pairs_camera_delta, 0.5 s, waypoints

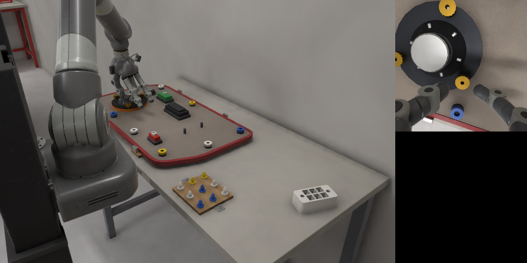R -301 -153 1442, 0 83 56, 80 33 -50, 34, tips 0 -29 175, 30 111 168, 0 28 178, -30 112 167. Base. Camera 1516, -2 -87 -48

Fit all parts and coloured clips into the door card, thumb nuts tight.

position x=+0 y=-8 z=-5 rotation rx=-0.2 ry=+0.0 rz=+0.0 grip=+1 thumb thumb_x=+0 thumb_y=-1 thumb_z=+0 index index_x=+0 index_y=+14 index_z=-11 middle middle_x=+0 middle_y=+0 middle_z=+0 ring ring_x=+0 ring_y=+13 ring_z=-11 | base forward=+0 left=+0 turn_left=+0.0
